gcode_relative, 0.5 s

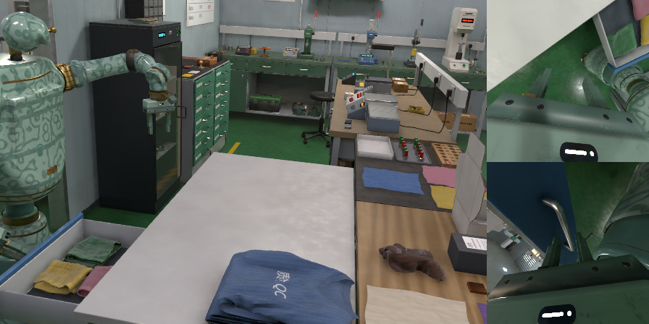R 129 -177 723, 70 42 -58, -64 0 -76, 28. L 450 258 1081, 1 0 -100, -71 -71 -1, 60. Base. Camera 1112 -1409 1599, -18 92 -34, 98 21 5

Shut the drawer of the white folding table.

T1 G91 G1 X21.0 Y13.1 Z-18.0
